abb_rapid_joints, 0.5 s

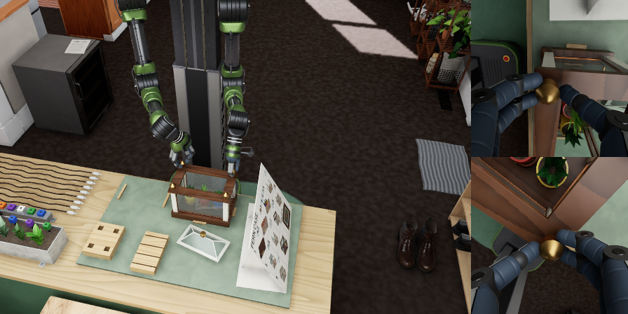R joints -31 20 79 40 -105 86, 471 95 1030, 0 0 -100, 69 -72 0, 17, tips 0 -18 145, 12 16 146, -12 17 146. L joints 17 -7 113 13 -68 161, 472 319 1030, 0 0 -100, 100 -2 0, 18, tips 0 18 145, 12 -16 146, -12 -18 147. Torso joints 825. Base. Camera 1686 591 2301, -71 -15 -69, -22 97 1
T_ROB_R: MoveAbsJ [-31.2,20.4,79.1,40.3,-105.2,86.4], vmax, fine, tool0;
T_ROB_R: g_MoveTo 16.9;
T_ROB_R: Set_thumb [0.0,-17.7,144.5];
T_ROB_R: Set_index [11.5,15.9,146.0];
T_ROB_R: Set_middle [-11.5,16.8,146.1];
T_ROB_L: MoveAbsJ [17.1,-6.6,112.7,12.5,-68.0,160.9], vmax, fine, tool0;
T_ROB_L: g_MoveTo 17.8;
T_ROB_L: Set_thumb [0.0,18.1,144.7];
T_ROB_L: Set_index [11.5,-16.0,146.1];
T_ROB_L: Set_middle [-11.5,-17.6,146.6];
Set_torso [824.9];
Set_base [0.0,0.0,0.0];

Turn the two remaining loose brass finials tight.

T_ROB_R: MoveAbsJ [-33.8,10.4,93.2,25.6,-72.7,138.7], vmax, fine, tool0;
T_ROB_R: g_MoveTo 1.9;
T_ROB_R: Set_thumb [0.0,-7.2,140.3];
T_ROB_R: Set_index [11.5,7.5,143.5];
T_ROB_R: Set_middle [-11.5,7.8,143.6];
T_ROB_L: MoveAbsJ [23.9,1.5,104.2,40.2,-98.6,103.9], vmax, fine, tool0;
T_ROB_L: g_MoveTo 1.7;
T_ROB_L: Set_thumb [0.0,2.5,138.1];
T_ROB_L: Set_index [11.5,-4.6,141.7];
T_ROB_L: Set_middle [-11.5,-3.5,141.3];
Set_base [0.1,0.0,0.0];
